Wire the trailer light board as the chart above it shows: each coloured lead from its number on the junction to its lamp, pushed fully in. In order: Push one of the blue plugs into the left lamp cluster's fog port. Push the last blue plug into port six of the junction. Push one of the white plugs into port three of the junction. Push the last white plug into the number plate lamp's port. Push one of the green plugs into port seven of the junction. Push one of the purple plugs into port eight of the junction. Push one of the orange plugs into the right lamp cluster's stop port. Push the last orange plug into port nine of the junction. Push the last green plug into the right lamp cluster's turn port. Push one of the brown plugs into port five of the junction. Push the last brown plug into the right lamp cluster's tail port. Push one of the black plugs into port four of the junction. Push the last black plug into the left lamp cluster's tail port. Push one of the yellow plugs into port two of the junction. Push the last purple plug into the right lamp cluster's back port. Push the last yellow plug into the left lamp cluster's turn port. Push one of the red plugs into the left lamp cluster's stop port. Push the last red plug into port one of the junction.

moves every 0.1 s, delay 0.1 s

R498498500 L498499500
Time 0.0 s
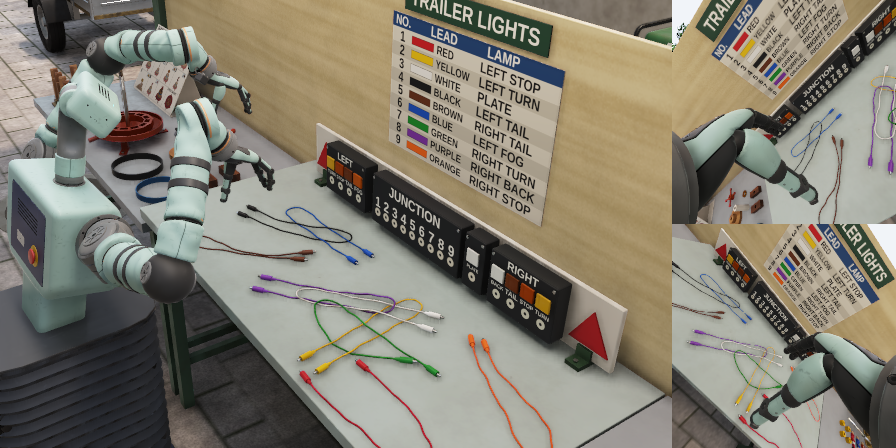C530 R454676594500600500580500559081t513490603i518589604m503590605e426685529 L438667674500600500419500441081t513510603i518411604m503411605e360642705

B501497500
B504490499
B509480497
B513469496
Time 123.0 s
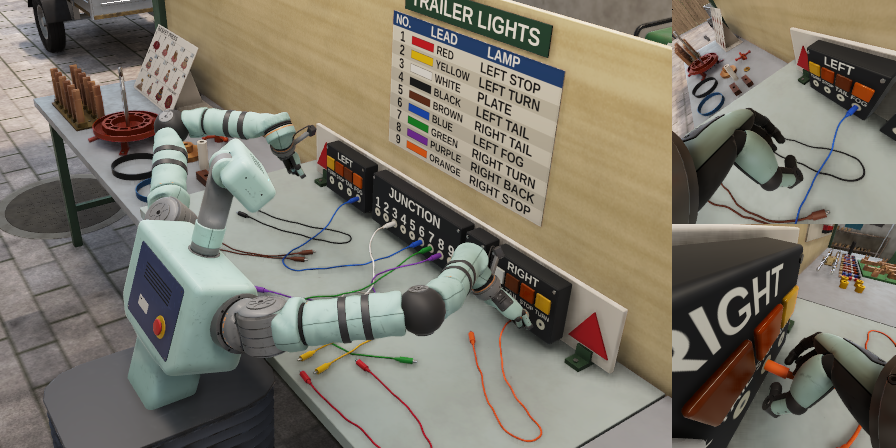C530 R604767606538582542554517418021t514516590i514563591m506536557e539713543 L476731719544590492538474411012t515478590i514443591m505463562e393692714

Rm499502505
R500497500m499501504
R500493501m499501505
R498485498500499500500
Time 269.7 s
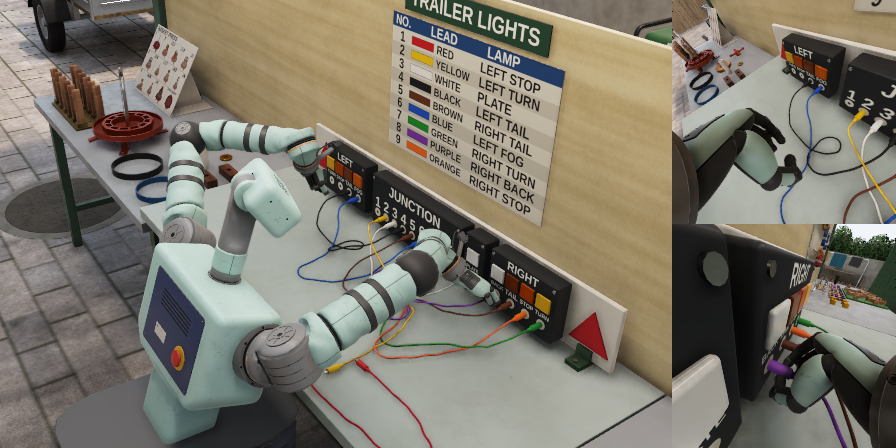C530 R593768626549583528554497416000t514529590i516546591m506538552e538708567 L492731695544590492537474411010t514477591i515444591m505464562e408689688

R500493499501500499500t500499500i500501500 L501499487498492499500
R500487500t500499500 L501499482497488499500
R497480498t500499499i500501499m500500499 L502500478496485499500
R492474493501499501500t500498499i500501498 L503501475495483498500
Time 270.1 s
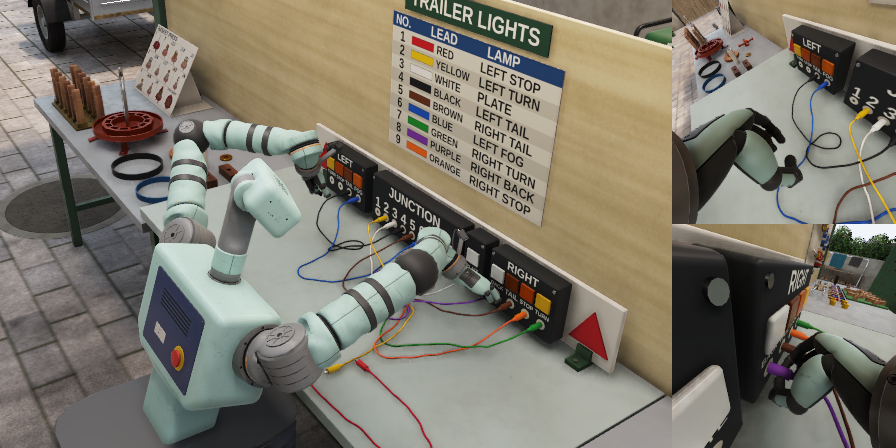C530 R593766626549582528554497416005t514527591i515549593m506538553e538707567 L493732690545589495547471417012t514478591i515443591m505464562e411687687

R485470481501498503500t500495500i499507499m500499503 L502501473495482498500
R481469469502497505500t500496500m500498506 L502500472495482499500
R485472457502497507500m499500506 L503500473495482499500
R490477450502497508500m499500505 L504501473495482498500
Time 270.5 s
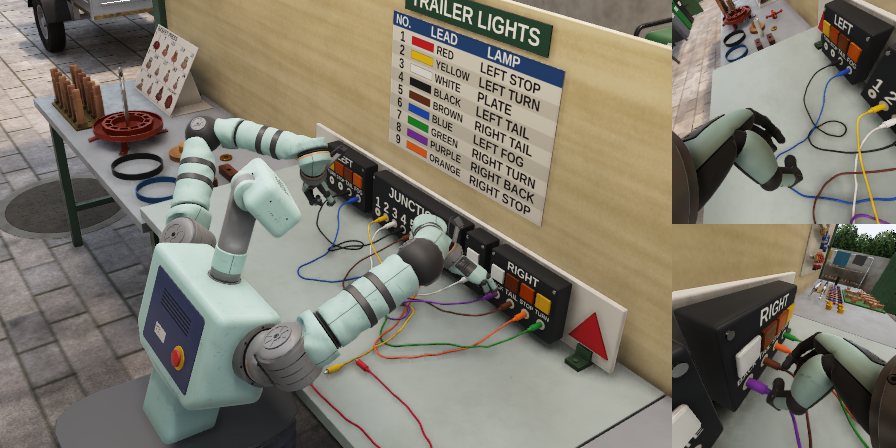C530 R587754619545583532556501417010t514523590i515554591m506537555e539694556 L494733679548588501567464435012t514478591i515443591m505464562e419684685

R491479449502496509500m499500505 L504501473496482498500
R492479449502496509500m500499504 L503501473496482499500
R492479448502496509500 L502502473497482499500
R491480448501496509500 L503502473498481499500
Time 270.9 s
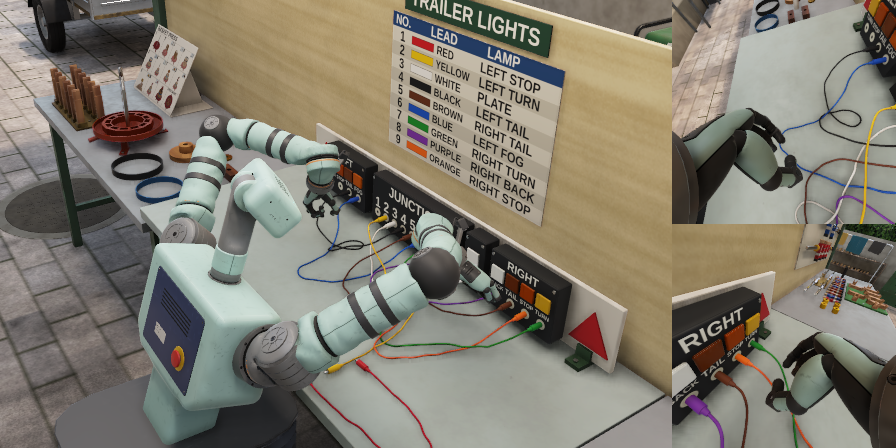C530 R583744598533587537561511421011t514523590i514556591m505537561e541685530 L496734668549587509581459459012t514478591i515443591m505464562e428683683

R491480449501496508500 L503503474498481499500
R492480450501495508500 L503503474499482499500
R493482456501496508500 L503503474500481499500
R494485463501497507500 L503503474500481499500
